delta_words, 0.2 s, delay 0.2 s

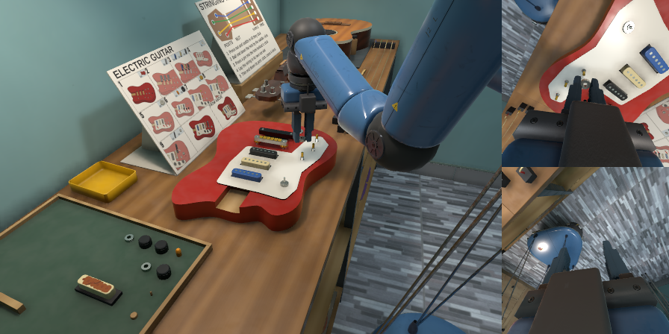R 478 415 962, 0 100 0, 75 0 67, 60. L 103 409 746, 0 100 0, -100 0 -10, 17. Base. Camera 529, -2 55 83, 100 4 0

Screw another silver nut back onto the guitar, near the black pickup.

R right 0 L right 3 down 2 away 2 ccw 1 close 17 B500500500
